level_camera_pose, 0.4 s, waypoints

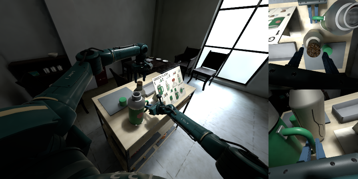R 95 499 488, -56 49 67, 77 1 64, 14. L 41 316 566, 0 100 1, -92 0 -39, 54. Base. Head 33 35. Camera 1446, 0 58 82, 100 0 0
R524625372444549567577501564014 L510579392500600501408500461054 B500500500 E500500

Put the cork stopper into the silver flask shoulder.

R523625372444549567577501563000 L510584391500600500408500461053
